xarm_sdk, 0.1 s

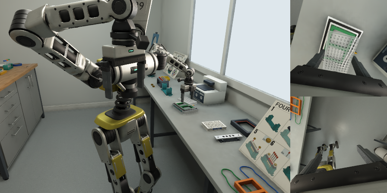R 356 -315 432, 0 0 -100, 0 -100 0, 110. L 84 541 74, -1 -1 -100, 31 95 -1, 82. Base. Camera 740 -666 604, -62 70 -35, 75 67 0
right.set_servo_cartesian([355.5, -314.8, 431.8, -179.9, 0.0, 0.0])
right.set_gripper_position(850)
left.set_servo_cartesian([84.3, 540.8, 73.7, -179.4, -0.2, 161.8])
left.set_gripper_position(634)
base.move(0.0, 0.0, 0.0)

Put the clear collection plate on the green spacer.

right.set_servo_cartesian([355.6, -314.8, 431.8, -179.9, 0.0, 0.0])
left.set_servo_cartesian([72.8, 537.1, 66.7, -179.4, -0.2, 155.3])
left.set_gripper_position(598)
base.move(-0.2, 0.0, 0.0)
